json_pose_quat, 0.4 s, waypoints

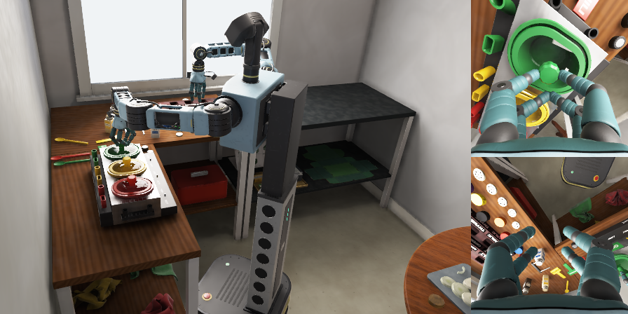R 417 -282 279, 0 0 -100, -21 98 0, 40, tips 19 -28 131, 19 28 131, -19 28 131, -19 -28 131. L 574 99 161, 0 1 -100, -23 -97 -1, 24, tips 18 19 130, 19 -21 131, -19 -5 125, -19 5 125. Base. Camera -447 1372 1013, 32 -81 -49, -92 -40 6
{"right": {"position": [0.417, -0.282, 0.279], "rotation": [0.000, -0.105, 0.995, 0.000], "gripper": 0.040, "thumb": [0.019, -0.028, 0.131], "index": [0.019, 0.028, 0.131], "middle": [-0.019, 0.028, 0.131], "ring": [-0.019, -0.028, 0.131]}, "left": {"position": [0.574, 0.099, 0.161], "rotation": [0.003, -0.993, 0.117, -0.001], "gripper": 0.024, "thumb": [0.018, 0.019, 0.130], "index": [0.019, -0.021, 0.131], "middle": [-0.019, -0.005, 0.125], "ring": [-0.019, 0.005, 0.125]}, "base": [0.000, 0.000, 0.000]}

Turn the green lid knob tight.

{"right": {"position": [0.418, -0.282, 0.279], "rotation": [0.000, -0.105, 0.995, -0.001], "index": [0.019, 0.029, 0.131]}, "left": {"position": [0.587, 0.114, 0.158], "rotation": [0.003, -0.790, 0.613, 0.001], "gripper": 0.009, "thumb": [0.018, -0.013, 0.113], "index": [0.019, 0.027, 0.097], "middle": [-0.019, 0.024, 0.102], "ring": [-0.019, -0.024, 0.102]}}
